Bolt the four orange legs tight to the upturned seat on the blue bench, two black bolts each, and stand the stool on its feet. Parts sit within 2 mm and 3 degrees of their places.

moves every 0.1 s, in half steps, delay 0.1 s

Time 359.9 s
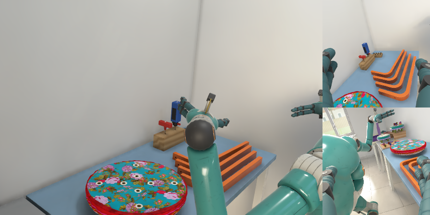C517 R665590557429506430432519571126t500425646i512574647m488574647e737650572 L537570473518507598594527481126t500575645i512426647m488426647e549635401

hold
R500496500e491500501 L500494500
R501482498e475496503 L501482498e496486509
R501468498502500501500e466484503 L503466497502500501500e496474514
R501454498e466470503 L503454499e496462514
R501444498e467458506 L503444499e494448510
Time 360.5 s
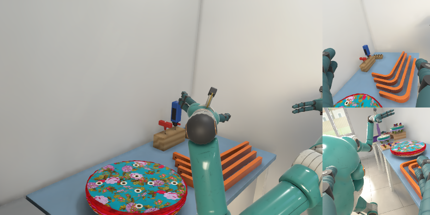C517 R665585556429507430432518571126t500425646i512574647m488574647e733648573 L537564473517506598594528482126t500575645i512426647m488426647e549632402

R501446498500500500500e475456503 L502446496499500502500e498448506
R501452498e479458498 L502450496501500503500e501452503
R500456500502500501500e483460493 L501456498e505458504
R500456500e485458489 L501456498e506456502
R501458498e488458486 L503456499e508456501
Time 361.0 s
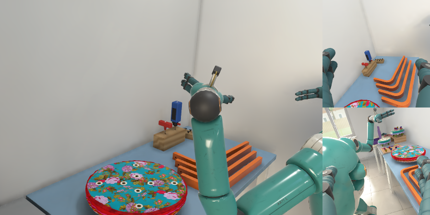C517 R665570556429507430432516571126t500425646i512574647m488574647e726636573 L538550472518505598594529481126t500575645i512426647m488426647e548618404

R501460498e487460484 L502460501e511458500
R500462500e488458482 L499464502e512458498
R497466501498500499500e490460478 L497468503e515460495
R496480505e493468471 L496482505498500499500e519468495
R495498507497500497500e495484476 L492500508497498497500e516484494
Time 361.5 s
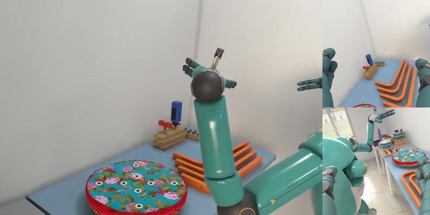C517 R665560556429506430432517571126t500425646i512574647m488574647e723624569 L538539472518505598594529481126t500575645i512426647m488426647e551606404

R496506505 L495508507496498498500
hold
L501494498500500500500
hold
L501496498
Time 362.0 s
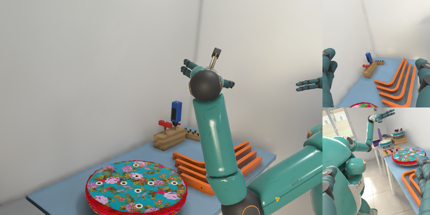C517 R665561557429506430432519571126t500425646i512574647m488574647e722623566 L537540473517507598594527481126t500575645i512426647m488426647e553604403

hold
B501500502
B502499505
B503499508
B504499510
B505499511
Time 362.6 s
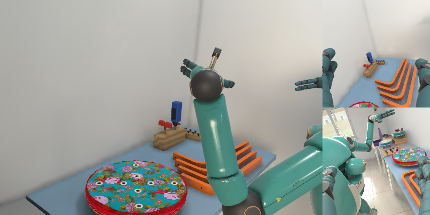C517 R663560557430507429431519570126t500425646i512574647m488574647e720623568 L536540472516507598595527483126t500575645i512426647m488426647e554604402

B505499512
B505499514
B506498515
B507498516
B507498517
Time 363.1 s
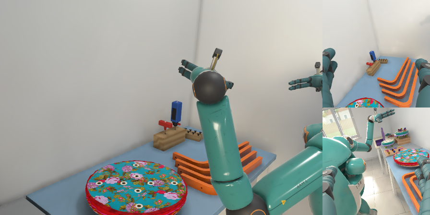C517 R657560559433507426428519567126t500425646i512574647m488574647e714623573 L535540468511506599595527487126t500575645i512426647m488426647e555604399

B507498517
B507498517
B507499516
B506499516
B506498515
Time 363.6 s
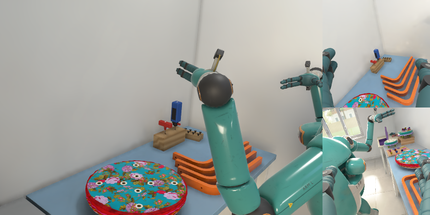C517 R649560562438506422424519562126t500425646i512574647m488574647e705622579 L533540463505507600596527494126t500575645i512426647m488426647e558604395

B505498513
B505499511
B504499510
B503499508
B502499506
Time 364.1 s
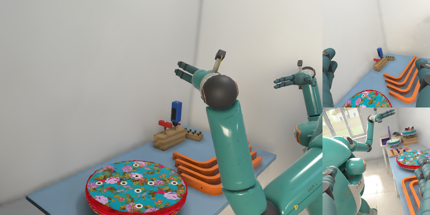C517 R643560564442507419421519558126t500425646i512574647m488574647e698622583 L532540459500507600596527498126t500575645i512426647m488426647e560604393

B502500504
hold
hold
hold
hold
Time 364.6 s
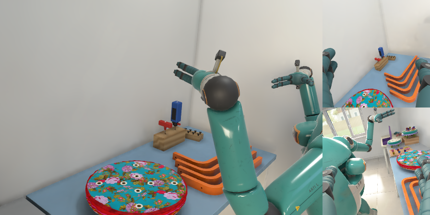C517 R641560564443507418420519557126t500425646i512574647m488574647e696622584 L531540458499507600596527499126t500575645i512426647m488426647e561604392

hold
hold
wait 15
B501500501
B509504505
B522510512
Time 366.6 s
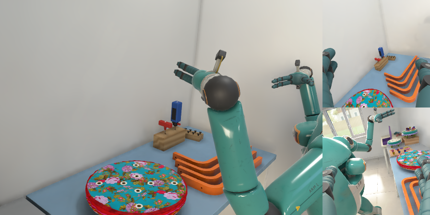C517 R641560564443507418420519557126t500425646i512574647m488574647e696622584 L532540458499506600596527500126t500575645i512426647m488426647e561604392

B536516519
B544519523
B543519523
B535515519
B520509511
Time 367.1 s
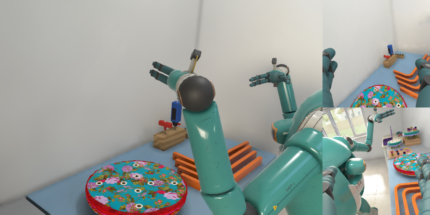C517 R615560567449507414416519551126t500425646i512574647m488574647e669622591 L512540454492507599596527506126t500575645i512426647m488426647e547604390

B506503507
B501498513
B503496529
B508496545
B511496557
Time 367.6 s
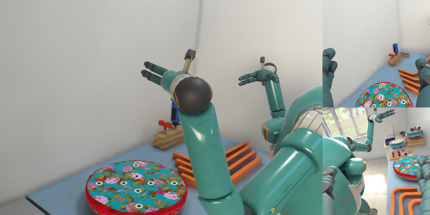C517 R605560567454507411413518546126t500425646i512574647m488574647e656622594 L510540447486506599595528512126t500575645i512426647m488426647e547604386

B513496565
B514496569
B513496568
B512496563
B510496553
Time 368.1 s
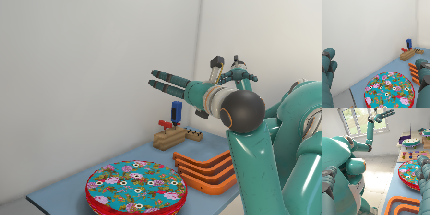C517 R580560561477506403405519524126t500425646i512574647m488574647e623622600 L516540422462506592590527535126t500575645i512426647m488426647e567604372

B508497541
B505498525
B502499510
hold
hold
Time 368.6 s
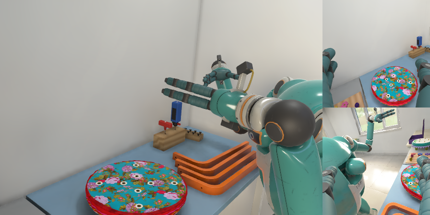C517 R567560556490507401402519511126t500425646i512574647m488574647e605622600 L522540410450507587584527546126t500575645i512426647m488426647e580604366

hold
hold
R501498498t500501500i500499500m500499500 L499500502t500499500i500501500m500501500
R504490491502502494500t500509500i500491500m500491500 L504502510499500493500t500491500i500509500m500509500
R508476482505506487500t500512500i500488500m500488500 L511504524498500484500t500488500i500512500m500512500
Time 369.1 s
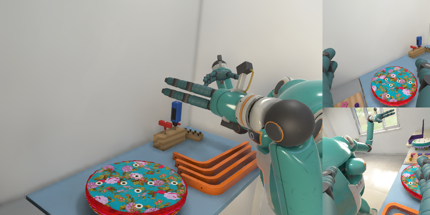C517 R567560556490507401402519511126t500425646i512573647m488573647e605622600 L522540410451507587584527546126t500575645i512426647m488426647e580604367

R514456467509512478500t500511500i500489500m500489500 L520508545496502474500t500489500i500511500m500511500
R522438453511518468500t500508499i500490499m500490499 L527510565492502462500t500492500i500511500m500511500
R527422440514522461500t500506500i500489500m500489500 L533512581490502450500t500494500i500511500m500511500
R529412430517524455500t500506500i500489500m500489500 L537516592491504444500t500494500i500511500m500511500
R531408426516526452500t500506500i500495500m500495500 L538516596491504444500t500494500i500511500m500511500
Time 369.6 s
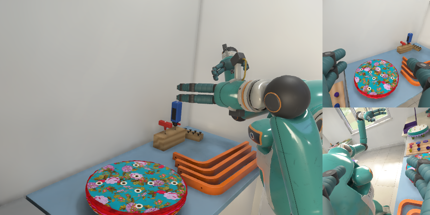C517 R571547545481520404412540526098t500441646i512556647m488556647e604606613 L528543425457526586590504544098t500559646i512444647m488444647e581595361

R530410428515526454500t500507500i500496500m500496500 L535516593491502444500t500493500i500511500m500511500
R525428441512520462500t500501500 L528514577492502453500t500492500i500511500m500511500
R517446455511516470500t500509501i500489500m500489500e530358512 L523510559494502463500t500492500i500511500m500511500
R512454462509514473500t500503500i500499500m500499500e540374504 L520508552496502468500t500491500i500512500m500512500e497436497
R510458465508514475500t500504500i500498500m500498500e536384491 L521508552495502470500t500491500i500512500m500512500
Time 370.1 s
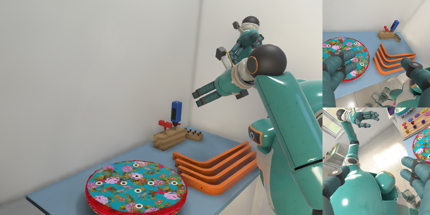C517 R578528528474543413441564549082t500448646i512547647m488547647e607559626 L538547447477550584584466543071t500549646i512461647m488461647e579573357

R500470470510516476500t500500499i500504500m500504500e513408484 L522510557494502467500t500491500i500511500m500511500
R489482474513518475500e480430476 L521512559495502465500t500489500i500506500m500506500
R481488477513520473500e456446471 L520510561496502464500t500488500i500504500m500504500
R464506483516522472500e447458467 L523512568495502459500t500495499e428484541
R451522488519524471500 L527512576493502456500t500493498i500507498m500507498e407502556
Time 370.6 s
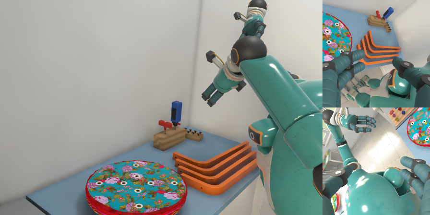C517 R576521521473558423467570564079t500451645i512547647m488547647e606535620 L544551463497559581570444544043t500534646i512474647m488474647e575555359

R435540494522528468500 L530522584490502452500t500496500i500501500m500501500e404506568
R425550499525532465500 L533528592488498452500t500492499i500505499m500505499e413500574
R419556501528534464500 L533542592484494450500t500485496i500509497m500509497
R418558505528536464500 L531558587476488453500t500499500i500497500m500497500
R422558515523538466500 L529574580471480460500
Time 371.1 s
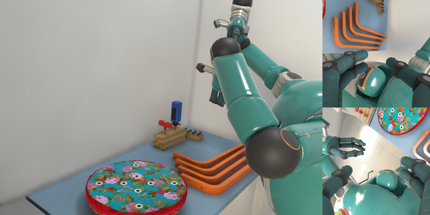C517 R559533520479581445508558581079t500451645i512548647m488548647e590528609 L554558486524563573539424552025t500522644i512481645m488481645e551556378

R430560533519540469500 L528588577465476466500i500493502m500493502
R438562554515542469500 L529596575462474467500t500503501
R445562574512546472500 L527600574459472468500
R448564587508548475500 L525602574459472470500
R451562592507548477500 L526602572460472470500e467506605
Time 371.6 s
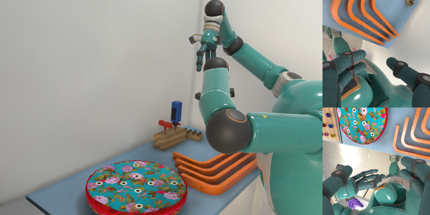C517 R540550532490593466554534577079t500451645i512548647m488548647e583530605 L562582506535576555501441580033t500526645i512475647m488475647e537556402

R454562594507548477500 L527604565462470471500
R454562594507550477500 L529606555465466475500
R460562596509550480500 L532610544470460479500
R469558600509550484500e520514519 L533612529472454484500
R481554603508550486500e529510523 L536616517474450489500
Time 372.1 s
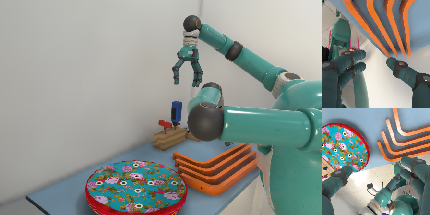C517 R528567558498597475588514545079t500451645i512548647m488548647e587537611 L571611523542582539464476590034t500526645i512475647m488475647e531561427

R490550606508550490500 L537614509479448493500
R495550611511550494500 L534604506483450495500
R498546612512552496500 L528584505484458496500
R499546610510552496500 L520562504489470495500e506528526
R499546610510550496500 L510536502494482498500
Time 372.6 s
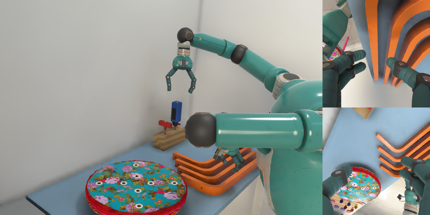C517 R526581588497599485600503499079t500451645i512548647m488548647e596540618 L580640526531587537427497568034t500526645i512475647m488475647e531571437

R499546610510550496500 L504516500496492498500
R501550611511550494500
R500544604510546496500
R501538591510542496500
R500530572508532497500
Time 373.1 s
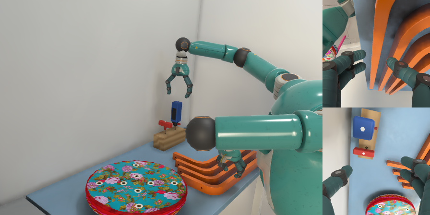C517 R526594619498600495589500454079t500451645i512548647m488548647e601544621 L582645526530588537421501562034t500526645i512475647m488475647e532574440

R500522548505522498500
R499512528503512499500
hold
R499500502502500501500
R499500497
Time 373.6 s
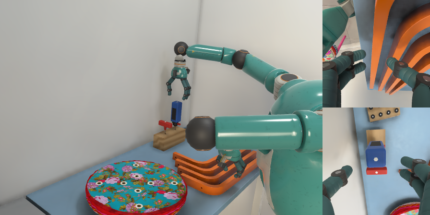C517 R526599631499600499579500438079t500451645i512548647m488548647e600546621 L582645526530588537421501562034t500526645i512475647m488475647e532574440

hold
R500504500t500506500i500496500m500496500
R501514503
R502530505i500496500m500496500
R504550506t500504500i500495500m500495500
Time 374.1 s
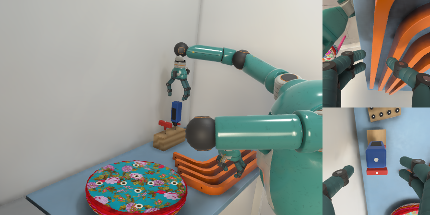C517 R526600631499600500579501438073t500455645i512545647m488545647e600547621 L582645526530588537421501562034t500526645i512475647m488475647e532573439

R502566505t500504500i500495500m500495500
R501576503t500504500i500495500m500495500e503516503
R500578500t500505500i500495500m500495500
R500576500t500505500i500495500m500495500
R499566502t500505500i500495500m500495500
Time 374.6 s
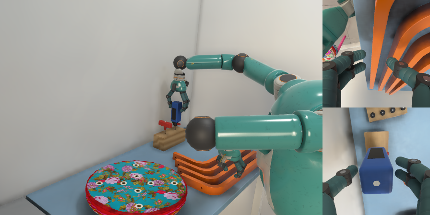C517 R527618632499600500579501438060t500461645i512539647m488539647e600552622 L582645526530588537421501562034t500526645i512475647m488475647e532574440

R499552502t500505500i500495500m500495500
R500534500t500505500i500495500m500495500
R500520500t500505500i500495500m500495500
Rt500505500i500494500m500494500
R500502500t500505500i500500499m500499500 L500502500
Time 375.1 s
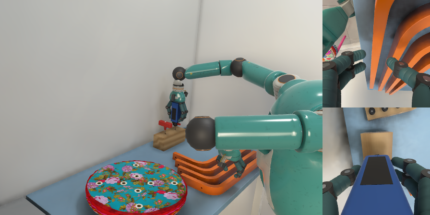C517 R527631632499600500578501438046t500469645i512532647m488532647e599556622 L582645526530588537421501562034t500526645i512475647m488475647e532574440

R500502500t500505500i500501500
Rt500505500
Rt500510497i500490498m500490498
Rt500520493i500481495m500481495
R500500500500498500500t500528487i500475492m500474492
R500500500m500476492
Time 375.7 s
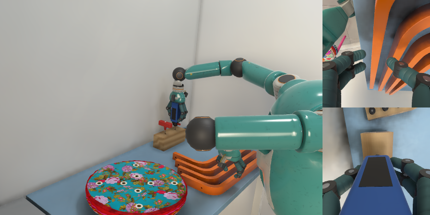C517 R527631632499600500579501438036t500475645i512528646m488528647e599556622 L582645526530588537421501562034t500526645i512475647m488475647e532574439

Rt500529487i500476492m500475492
R500498500
R500490500
R500480500
R500462500
R500446500
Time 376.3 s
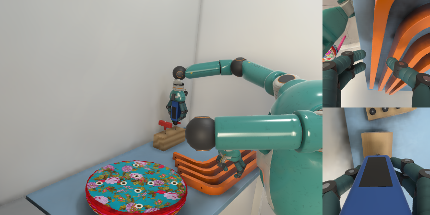C517 R527628633499600500579501439036t500475645i512528646m488528647e599556623 L582645526530588537421501562034t500526645i512475647m488475647e532574440

R501430498
R501424498
R506424500
R513430505498502499500
R525448523496504500500
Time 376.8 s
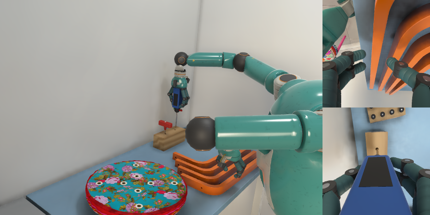C517 R528610633499600500579501439036t500475645i512528646m488528647e602550622 L582645526530588537421501562034t500526645i512475647m488475647e532574439

R538476553496510500500
R550506577498516499500
R553528592501520498500
R550538588503518499500
R541542572504514500500
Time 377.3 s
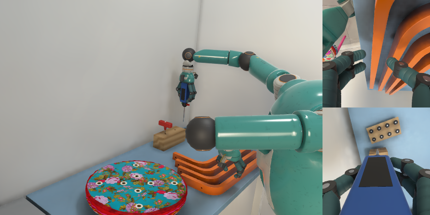C517 R540609651499600499570500429036t500475645i512528646m488528647e609548625 L582645526530588537421501562034t500526645i512475647m488475647e532574439

R527538548504510500500
R513536525
R503530508
R500520500
R501508498
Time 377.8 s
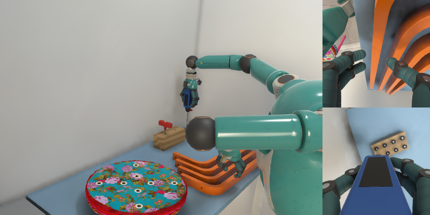C517 R545619660499600501566501425036t500475645i512528646m488528647e611552626 L582645526530588537421501562034t500526645i512475647m488475647e532574439

R500502500
hold
hold
hold
L505506504
R498500499501500503500 L510514506
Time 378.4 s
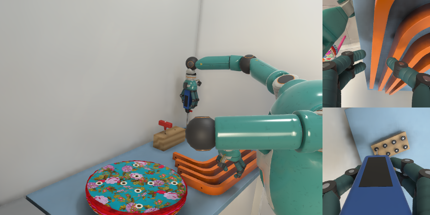C517 R545620660499600501566501425036t500475645i512528646m488528647e611552626 L582645526530588537421501562034t500526645i512475647m488475647e532574440

R498504499 L511524509
R498506499 L513530510
R498508499499500502500 L508534506501498498500
R500508500 L506532502
R501506498 L503530497
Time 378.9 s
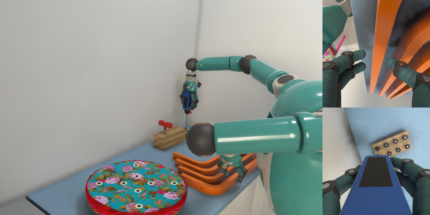C517 R544622660497600501566503425036t500475645i512528646m488528647e611553626 L584652528530588537421501561034t500526645i512475647m488475647e533579442

R501506498 L504528495
R500508500 L504522495
R502510501 L503514497
R502508501
R502506501501500498500 L502502501
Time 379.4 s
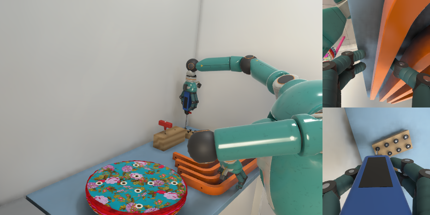C517 R544622660496600501566503425036t500475645i512528646m488528647e612553626 L585658528530587538421501561034t500527646i512475647m488475647e534584442

R500500500
R500492500
R500472500
R502458501e503480497
R501448498 Li500499501
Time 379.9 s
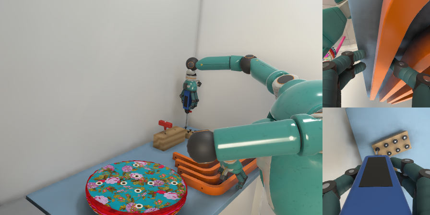C517 R544619660497600502566503425036t500475645i512528646m488528647e612552626 L585658528530588537421502561034t500526646i512475646m488475647e534584442

R501446498 L500502500
R500458500
R499470502
R500484500
Li500498501
